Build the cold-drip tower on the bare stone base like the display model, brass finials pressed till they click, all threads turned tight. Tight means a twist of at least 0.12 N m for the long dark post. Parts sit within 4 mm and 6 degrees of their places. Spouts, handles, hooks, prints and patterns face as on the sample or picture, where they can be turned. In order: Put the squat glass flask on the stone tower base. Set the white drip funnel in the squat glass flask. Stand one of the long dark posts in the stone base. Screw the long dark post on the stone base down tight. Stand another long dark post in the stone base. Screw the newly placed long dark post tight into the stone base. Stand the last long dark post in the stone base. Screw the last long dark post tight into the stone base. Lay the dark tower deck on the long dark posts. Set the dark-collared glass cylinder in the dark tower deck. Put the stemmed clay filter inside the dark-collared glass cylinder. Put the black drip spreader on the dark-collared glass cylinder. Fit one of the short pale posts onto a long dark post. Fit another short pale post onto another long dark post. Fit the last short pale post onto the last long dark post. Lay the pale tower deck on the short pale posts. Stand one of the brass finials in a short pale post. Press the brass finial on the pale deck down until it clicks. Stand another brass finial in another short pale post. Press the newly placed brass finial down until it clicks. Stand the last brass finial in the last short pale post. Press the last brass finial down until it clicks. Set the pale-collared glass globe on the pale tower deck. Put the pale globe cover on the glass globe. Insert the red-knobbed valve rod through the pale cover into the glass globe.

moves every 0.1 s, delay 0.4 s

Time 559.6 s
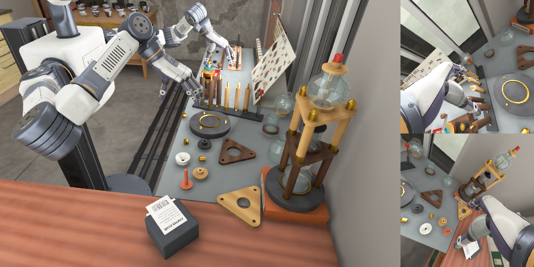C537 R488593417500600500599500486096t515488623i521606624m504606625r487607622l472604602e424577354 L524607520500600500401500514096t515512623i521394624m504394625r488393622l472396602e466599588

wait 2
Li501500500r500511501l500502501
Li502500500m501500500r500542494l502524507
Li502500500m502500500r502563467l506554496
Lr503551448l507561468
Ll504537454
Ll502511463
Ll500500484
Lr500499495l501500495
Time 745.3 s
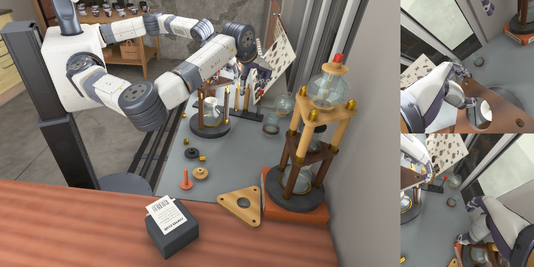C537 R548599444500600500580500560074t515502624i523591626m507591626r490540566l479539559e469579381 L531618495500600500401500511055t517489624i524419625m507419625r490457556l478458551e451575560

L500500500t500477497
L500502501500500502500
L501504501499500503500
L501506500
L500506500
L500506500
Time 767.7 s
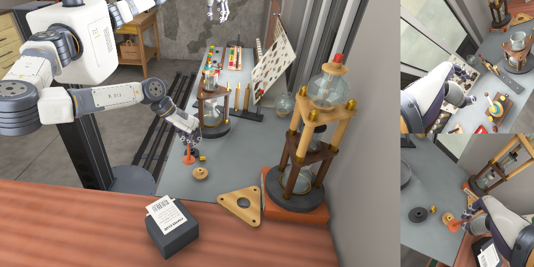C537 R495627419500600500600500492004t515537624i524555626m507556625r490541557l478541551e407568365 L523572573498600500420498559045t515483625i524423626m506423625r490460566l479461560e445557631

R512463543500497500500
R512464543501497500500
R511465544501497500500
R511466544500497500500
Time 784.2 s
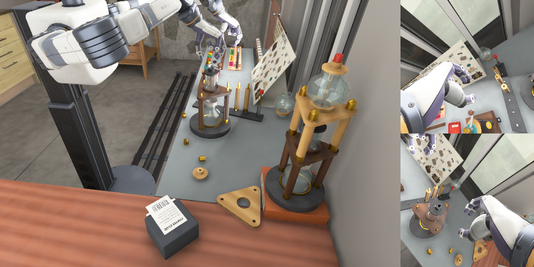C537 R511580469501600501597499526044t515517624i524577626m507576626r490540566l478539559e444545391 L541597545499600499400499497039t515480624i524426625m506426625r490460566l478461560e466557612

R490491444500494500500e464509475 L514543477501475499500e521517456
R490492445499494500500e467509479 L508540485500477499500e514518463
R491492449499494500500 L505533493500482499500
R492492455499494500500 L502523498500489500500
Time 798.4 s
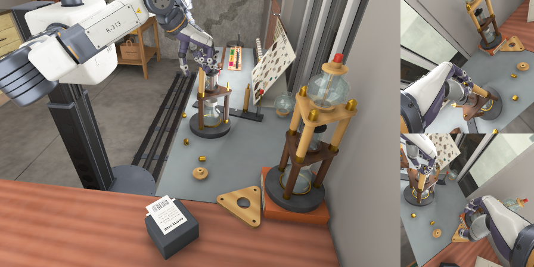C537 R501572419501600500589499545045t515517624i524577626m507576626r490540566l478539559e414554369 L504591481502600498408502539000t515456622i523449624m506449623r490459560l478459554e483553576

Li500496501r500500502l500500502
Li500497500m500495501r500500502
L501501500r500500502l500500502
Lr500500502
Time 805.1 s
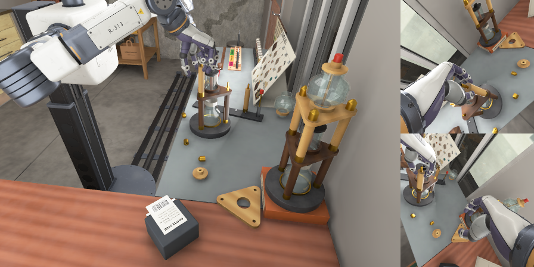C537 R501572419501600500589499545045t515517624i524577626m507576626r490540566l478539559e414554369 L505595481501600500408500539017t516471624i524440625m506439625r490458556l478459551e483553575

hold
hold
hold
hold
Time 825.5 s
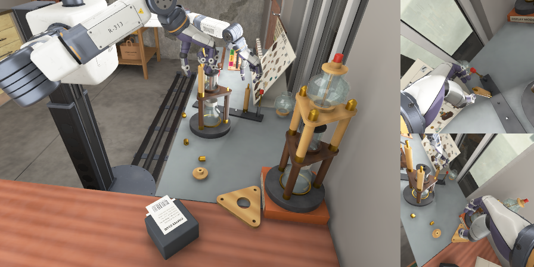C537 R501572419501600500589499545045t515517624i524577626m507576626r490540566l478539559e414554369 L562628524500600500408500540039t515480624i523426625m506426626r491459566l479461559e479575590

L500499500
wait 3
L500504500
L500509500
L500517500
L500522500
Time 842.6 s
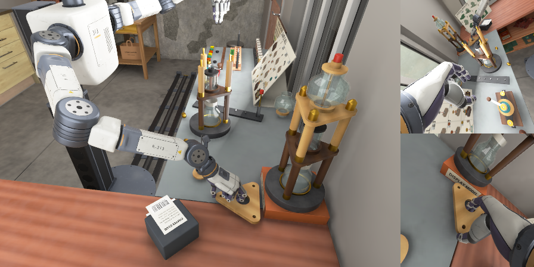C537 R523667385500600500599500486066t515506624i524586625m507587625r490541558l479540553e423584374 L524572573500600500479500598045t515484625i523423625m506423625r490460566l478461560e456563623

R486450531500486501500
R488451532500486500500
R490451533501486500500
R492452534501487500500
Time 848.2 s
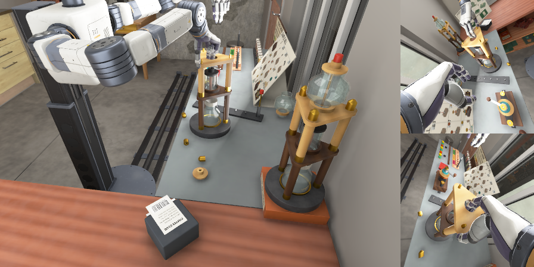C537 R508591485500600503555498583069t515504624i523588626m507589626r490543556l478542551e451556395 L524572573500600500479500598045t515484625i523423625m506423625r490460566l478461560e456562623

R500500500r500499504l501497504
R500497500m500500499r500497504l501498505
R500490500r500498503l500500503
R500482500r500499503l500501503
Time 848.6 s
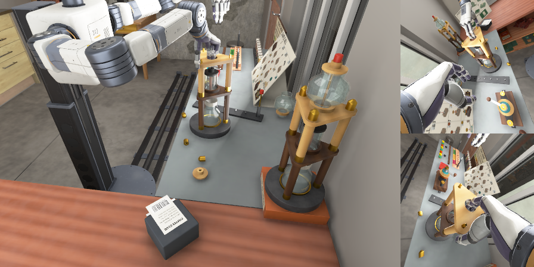C537 R508591485500600503555498583080t515499624i523594626m506595626r490542559l478541553e451556395 L524572573500600500479500598045t515484625i523423625m506423625r490460566l478461560e456562623

R500476500l501500502
R500475496499498499500t501509500i500491500m500490501r500501503
R499477486498495497500t501512500i500489500m500487501r500501502e493490494
R498486472496492495500t500511500i500489500m500488500e487494486
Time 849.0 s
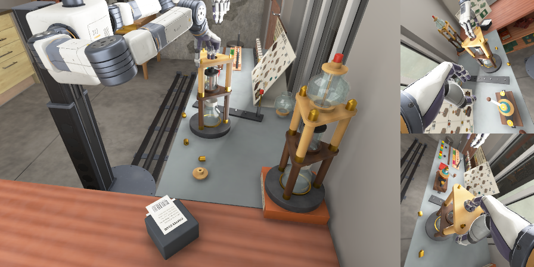C537 R508588484500600503555498583080t514499624i523594626m506595625r490539563l478540558e451555395 L524572573500600500479500598045t515484625i523423625m506423625r490460566l478461560e456562623

R497497457496491493500t500511500i500489500m500488500e479504475
R496509448496490493500t500510500i500489500m500495500e475514470
R496521446496490493500t500509500i500495500m500495500e471519468
R496531450496490493500t500502500i500496500m500496500
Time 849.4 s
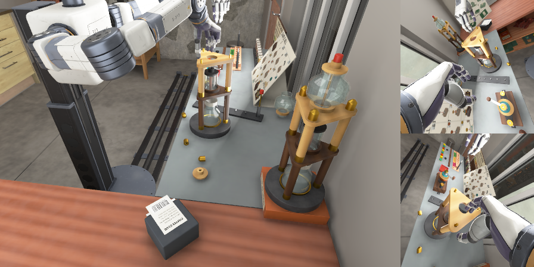C537 R508579479503600500550498587059t515510624i523584626m506583626r490540566l479539560e448551393 L524572573500600500479500598045t515484625i523423625m506423625r490460566l478461560e456562623

R497539457497490493500t500499500m500499500
R498544464497491493500t500505499i500494499m500496499r500500499l500500499
R498550469497491492500t500503499i500498499m500498499r500501500l500499500
R497554472497491492500t500511498i500495499m500494498r500500498l500500498e476524485
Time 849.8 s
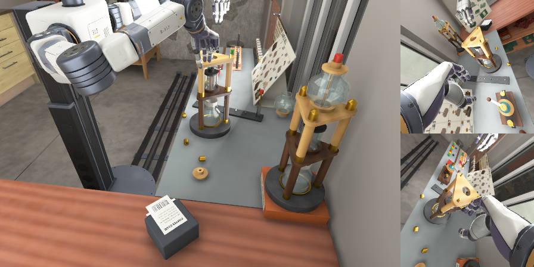C537 R506586458514599496537498593040t515520625i523575626m506575626r490540566l479539560e437558381 L524572572500600500479500598045t515484625i523423625m506423625r490460566l478461560e456562623

R497555477498491493500t500499500i500502500m500500501r500500501l500500501e480521489
R498556481498491493500t500497501e483521492
R498558485498490493500m500503501r500500501l500500501e485523494
R499558488499490492500m500501500e489522497
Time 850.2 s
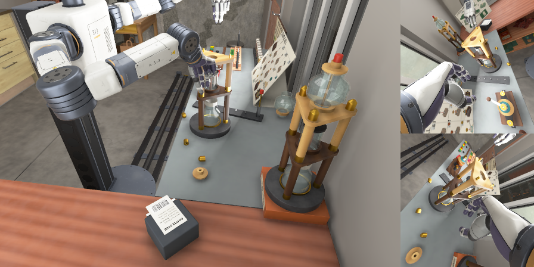C537 R506605445525597495525499597032t515524624i523570625m506572624r490540565l479539559e427569374 L524572573500600500479500598045t515484625i523423625m506423625r490460566l478461560e456562623

R499558490499491492500
R498559491499491492500
R498558494499491492500
R499557496500491492500
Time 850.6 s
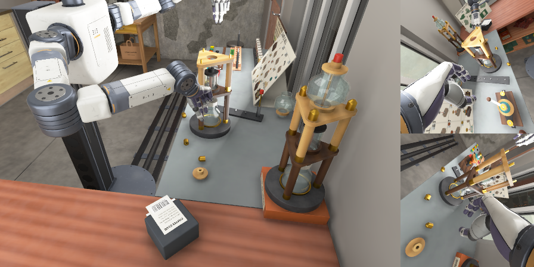C537 R505628438535594497512499599037t515521624i523572625m506573625r490540566l478539560e421577371 L524572573500600500479500598045t515484625i523423625m506423625r490460566l478461560e456562623

R499549498500492493500
R499540498500494494500e500517505
R500527499
R500515500
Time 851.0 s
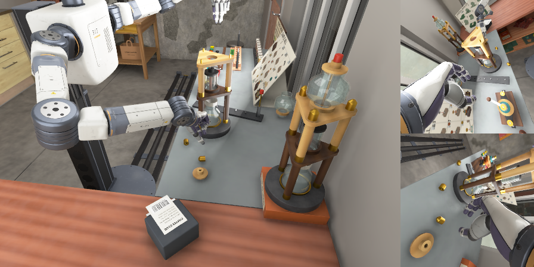C537 R505651436545589501499499600037t515521625i523572625m506573625r490540566l478539560e418588372 L524572573500600500479500598045t515484625i523423625m506423625r490460566l478461560e456562623

R500507501500499500500
hold
hold
R500503500
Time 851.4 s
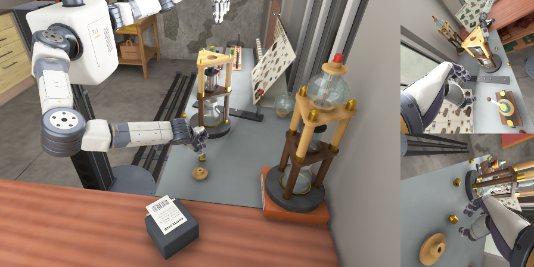C537 R505664435550587504494500600037t515521625i523572625m506573625r490540566l478539560e418593374 L524572573500600500479500598045t515484625i523423625m506423625r490460566l478461560e456562623

R499508500
R499515500
R500519500t500506500i500497501m500495500
R500518500
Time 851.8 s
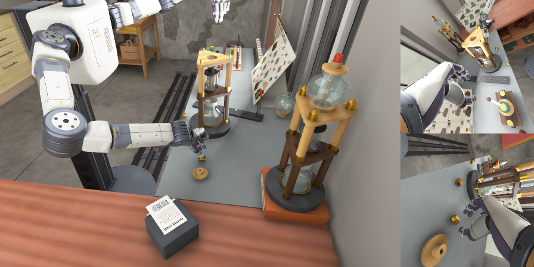C537 R505665436550587504493500600037t515521625i523572625m506573625r490540566l478539560e419594374 L524572573500600500479500598045t515484625i523423625m506423625r490460566l478461560e456562623

R500513500t500506500i500496500m500495500
R500507500t500505500i500494500m500495500
Rt500504500i500494500m500495500
Rt500504500i500495500m500495500
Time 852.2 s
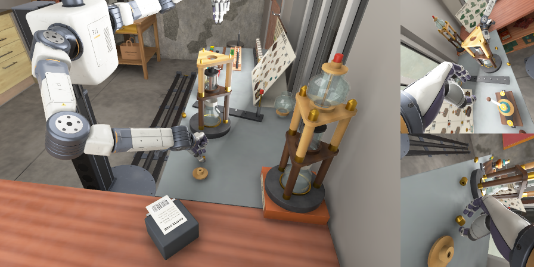C537 R505671436550587504493499600030t515525625i523570626m506569625r490540566l478539560e419597376 L524572573500600500479500598045t515484625i523423625m506423625r490460566l478461560e456562623

Rt500504500i500494500m500495500
Rt500500499i500498500m500494500
Rt500508497i500495498m500497498r500500499
R500501499t501517495i499492497m500495497r500500497l501500497
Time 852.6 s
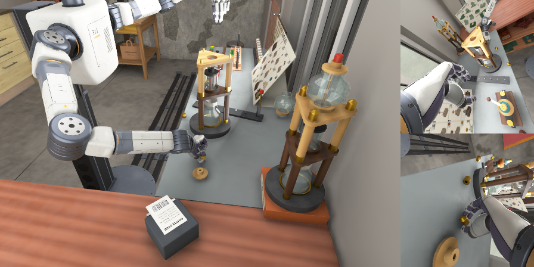C537 R505673436550587504493500600020t515529625i523565626m506564626r490540566l478539560e419598376 L524572573500600500479500598045t515484625i523423625m506423625r490460566l478461560e456562623

Rt502524492i499490496m499493495
Rm499492496r500500497
R500496500499501500500t502518494i499491497m500493497r500500497l501501497
R500489500499501501500t502514496i499492498m500494498
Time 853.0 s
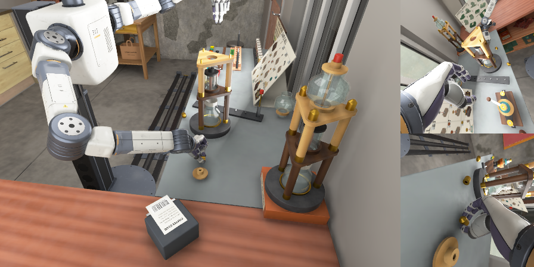C537 R505673435550587504493500600017t515530624i524563625m506561625r490540564l479539558e419598376 L524572573500600500479500598045t515484625i523423625m506423625r490460566l478461560e456562623

R501477501500504505500r500500497
R502466501500508510500r500500497l500500498
R503457502500512514500t502516495l500500498e511472496
R503454502500513516500t502518494i498490497m500493497r500501497l500500498e512471497
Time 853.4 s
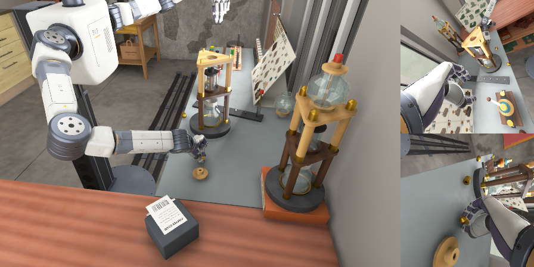C537 R505671435549587503494500600016t515531624i524563625m506561625r490540561l479540555e419597375 L524572573500600500479500598045t515484625i523423625m506423625r490460566l478461560e456562623

R502454503501513517500t502520493m500492496l500501498e512474499
R502455504502512517500t503521493i498489496m499491496e511479501
R503454505503513516500r499501499e511480502
R503455505504513515500l500501499e511481503
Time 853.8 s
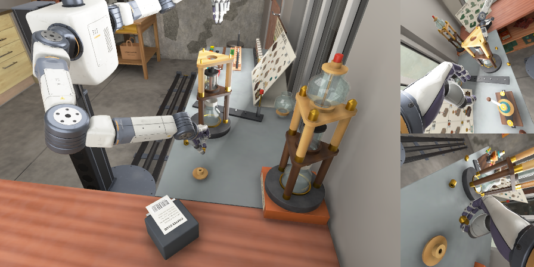C537 R505656436534594497508500600016t515531624i524563625m506561625r490540558l479540553e422587374 L524572573500600500479500598045t515484625i523423625m506423625r490460566l478461560e456562623

R503455506504513515500e512481504
R503456507505512515500r500502499e512483505
R502456508506512515500e511483505
R502456509506513515500
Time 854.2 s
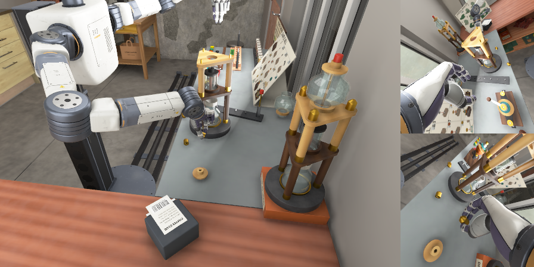C537 R505638437512599497525500597016t515531624i524563625m506561625r490541556l478541551e427579374 L524572573500600500479500598045t515484625i523423625m506423625r490460566l478461560e456562623

R502455510507513515500
R502457512507512514500
R502458513508512514500
R502459514508513513500
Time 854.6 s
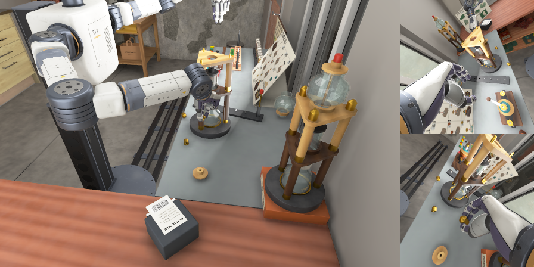C537 R505620441491600504542500591016t515531624i524563625m505561625r490543556l478542551e431572376 L524572573500600500479500598045t515484625i523423625m506423625r490460566l478461560e456562623

R502460516509513513500e506486505
R501461517510513513500e506485505
R501462520510512512500
R501464522511512511500
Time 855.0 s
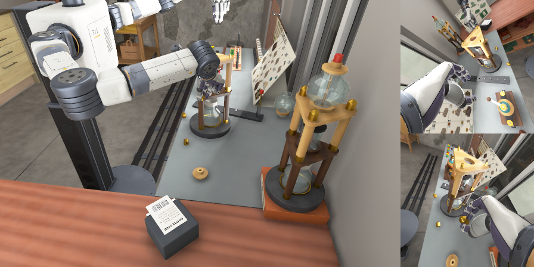C537 R505603447474595518557500582016t515531624i524563625m505561625r490543556l478542551e435567379 L524572573500600500479500598045t515484625i523423625m506423625r490460566l478461560e456562623

R501466525511513511500
R500471527512513511500
R499474529512512510500
R499479531513512509500
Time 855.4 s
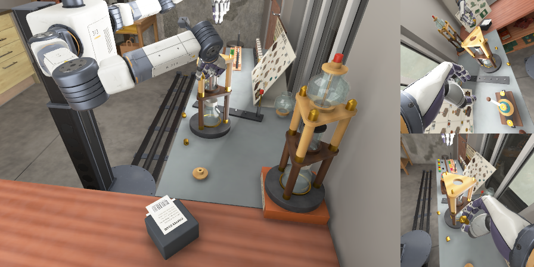C537 R506587455464586537571500571016t515531624i524563625m505561625r490543556l478542551e437562381 L524572573500600500479500598045t515484625i523423625m506423625r490460566l478461560e456562623

R500487532513513509500e500499500
R500497531514513508500
R499507526514513508500
R498517517514513507500
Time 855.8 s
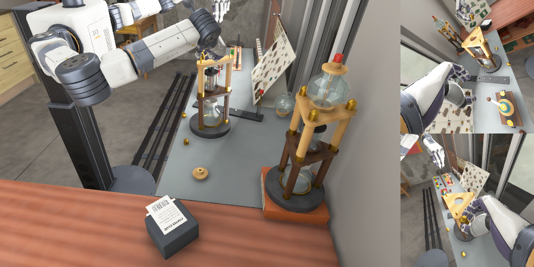C537 R505575469461570559583500556016t515531624i524563625m505561625r490543556l478542551e438561382 L524572573500600500479500598045t515484625i523423625m506423625r490460566l478461560e456562623

R499520508512510505500
R500518502507505503500
R500512500502502501500
Rt502521493i498488496m500492497
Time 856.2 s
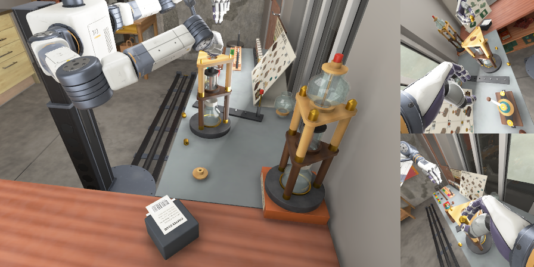C537 R505577479465555576591500542016t515531624i524563625m505561625r490543556l478542551e437565380 L524572573500600500479500598045t515484625i523423625m506423625r490460566l478461560e456562623

hold
R500500501
R500500500
hold
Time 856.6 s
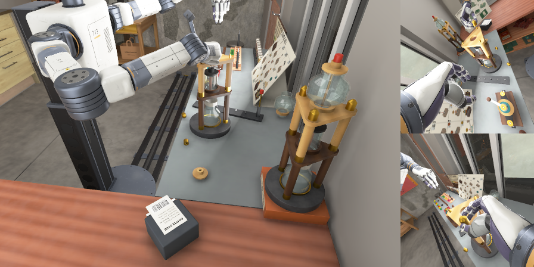C537 R505582480468550580593500537016t515531624i524563625m505561625r490543556l478542551e435569379 L524572573500600500479500598045t515484625i523423625m506423625r490460566l478461560e456562623

R500502499
R500505500
R499506500
R500506500
R500506499
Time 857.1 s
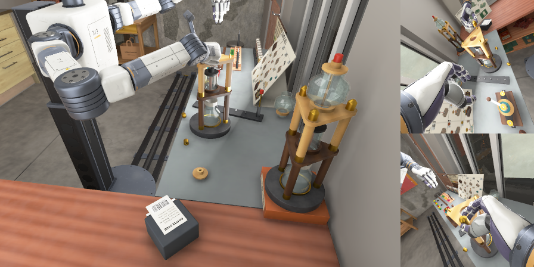C537 R505582480468550580593500537016t515531624i524563625m506561625r490543556l478542551e435569379 L524572573500600500479500598045t515484625i523423625m506423625r490460566l478461560e456562623

R500506500
R500506500
R500506500
R500505500499500501500
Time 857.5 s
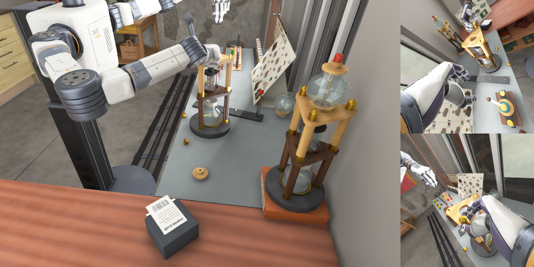C537 R505584480468550580593500537016t515531624i524563625m506561625r490543556l478542551e435570379 L524572573500600500479500598045t515484625i523423625m506423625r490460566l478461560e456562623

hold
hold
hold
Rt501513496i499493498m500495498
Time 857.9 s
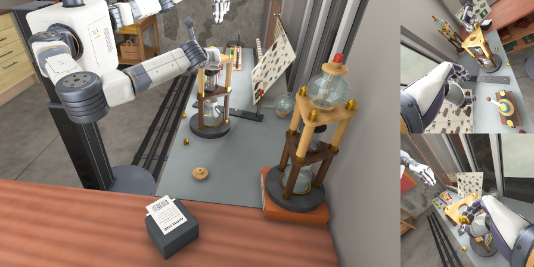C537 R505587480468550580593500537016t515531624i524563625m506561625r490543556l478542551e435571379 L524572573500600500479500598045t515484625i523423625m506423625r490460566l478461560e456562623

Rt500502500i500499500m500499500
R500502500t500498500i500502500m500502500
Rt500497500i500504500m500504500
Rt500494499i500507499m500509500r500499501l500499501
Rt500494500i500506500m500510501r500499502
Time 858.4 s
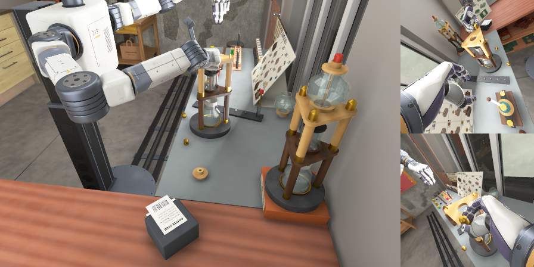C537 R505587480468550580593501537016t515531624i524563625m506561625r490543556l478542551e435571379 L524572573500600500479500598045t515484625i523423625m506423625r490460566l478461560e456562623

Rt500496500m500510501r500498506l500499504
Rm500508501r500499504l501497505
R501500500m499506501r500497504l501498506e499495499
R501494501r500498503
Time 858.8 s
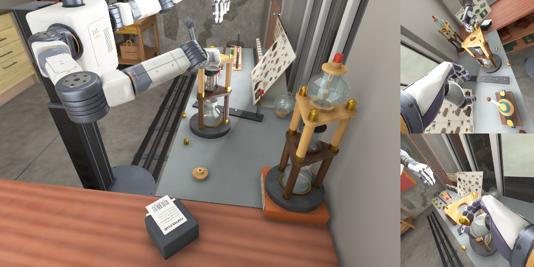C537 R505587480467551580593501537026t515526624i524568625m506565624r490542556l478541551e435571379 L524572573500600500479500598045t515484625i523423625m506423625r490460566l478461560e456562623

R500486500r500499503l500501503
R498478500m500498500r500500502l500500502
R496475500497500498500m501496500r500500502
R493482501491500496500r500501502
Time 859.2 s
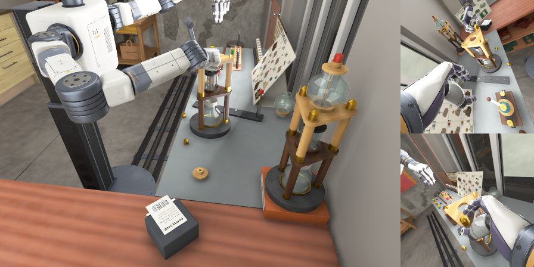C537 R505587479467551580593501537034t515523624i524571625m506573625r490540562l479539557e435570379 L524572573500600500479500598045t515484625i523423625m506423625r490460566l478461560e456562623

R490490502485500493500
R489496502482500492500m500499500
R489498502483500493500
R491501501487500494500e497478502
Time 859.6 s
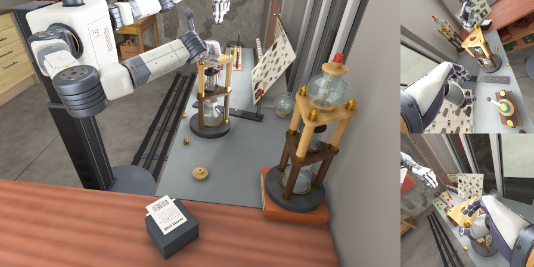C537 R504579480468553578593501537033t515523624i524571625m506572625r490539565l478539559e435564379 L524572573500600500479500598045t515484625i523423625m506423625r490460566l478461560e456562623

R494505501491500496500
R498508500
R500511500
R501513499
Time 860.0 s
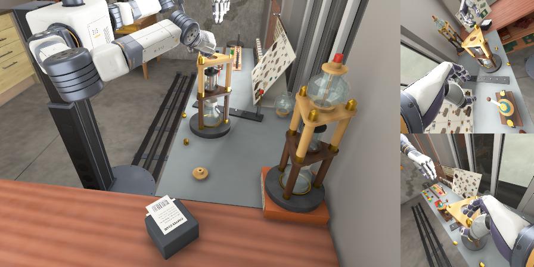C537 R500578480475574563593500537032t515523624i524571625m506570625r490540566l478539559e434554379 L524572573500600500479500598045t515484625i523423625m506423625r490460566l478461560e456562623

R501517499
R502519499
R502521499m498503503
Rm498504504
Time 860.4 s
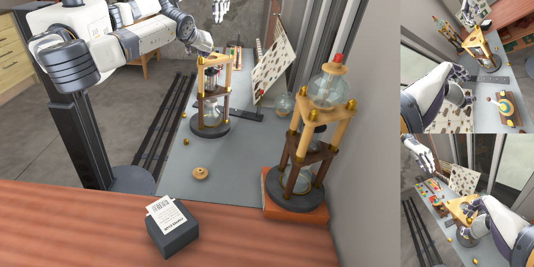C537 R500580480477576561593498537032t515523624i524571625m507569624r490540566l478539559e434553379 L523572573500600500479500598045t515484625i523423625m506423625r490460566l478461560e456562623

R501520499m498505505
Rm497506506
hold
R501519499m496507507
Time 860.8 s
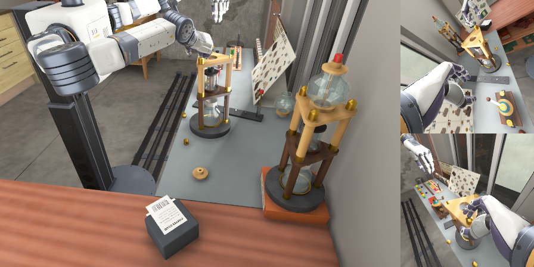C537 R500581480479576561593496536031t515523624i524571625m508568622r490540566l478539559e433554379 L523572573500600500479500598045t515484625i523423625m506423625r490460566l478461560e456562623

R499510499m496508507
R498499500
R499494500m495508505
R499491501m495506503
R493492503496500500500m497503501e498487501
